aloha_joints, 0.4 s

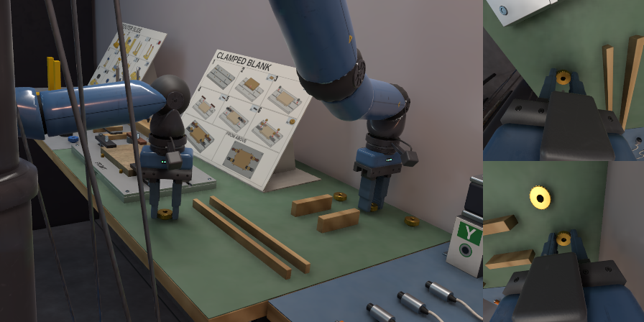R joints 3 38 43 0 -81 -68, 637 -241 18, 0 1 -100, 91 -41 0, 29. L joints -35 -13 111 0 -98 71, 308 59 19, 0 0 -100, 59 -81 0, 29. Torso joints 782. Base. Camera -398 -515 429, 82 48 -31, 53 -85 8
[-0.602, -0.221, 1.934, 0.000, -1.711, 1.231, 0.31, 0.048, 0.655, 0.750, 0.006, -1.408, -1.195, 0.30, 0.782, 0.000, 0.000, 0.000]

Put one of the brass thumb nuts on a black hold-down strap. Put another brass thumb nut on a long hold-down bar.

[-0.442, -0.207, 2.109, 0.004, -1.900, 1.370, 0.00, -0.022, 0.513, 1.184, 0.001, -1.696, -1.327, 0.00, 0.781, 0.000, 0.000, 0.000]
